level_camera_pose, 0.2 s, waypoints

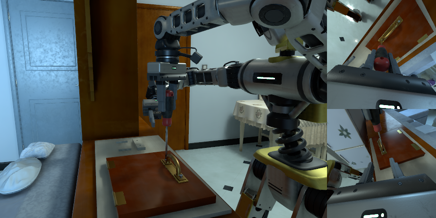R -8 184 762, 16 41 -90, -98 0 -17, 45. L 10 103 625, -1 100 0, -68 -1 -73, 33. Base. Camera 298, 0 17 98, 100 0 0
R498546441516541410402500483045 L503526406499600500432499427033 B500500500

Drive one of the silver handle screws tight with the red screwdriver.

L503526406500600500405500470000
